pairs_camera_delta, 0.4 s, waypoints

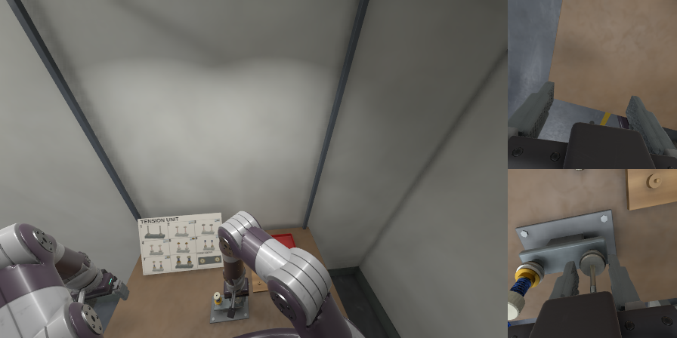R -68 549 720, 1 83 56, 99 -6 8, 40. L -516 463 603, 0 83 56, 97 -13 19, 94. Base. Camera 959, 0 -83 -56

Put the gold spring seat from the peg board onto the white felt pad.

R: position x=+2 y=-45 z=-29 rotation rx=-0.1 ry=+0.0 rz=-0.1 | L: position x=+0 y=+0 z=+0 | base forward=+0 left=+0 turn_left=+0.0
